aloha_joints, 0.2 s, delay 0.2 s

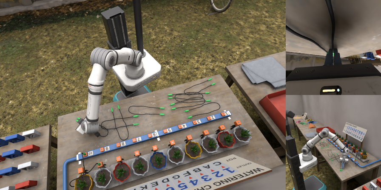R joints 55 42 97 -51 63 -48, 240 -533 16, -64 -29 -71, 42 -91 -1, 3. Torso joints 407. Base. Camera 802 -364 969, -45 26 -85, 56 83 -5
[0.967, 0.736, 1.686, -0.891, 1.102, -0.831, 0.03, 0.407, 0.000, 0.000, 0.000]

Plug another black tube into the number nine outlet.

[0.967, 0.732, 1.680, -0.896, 1.100, -0.848, 0.00, 0.407, 0.000, 0.000, 0.000]
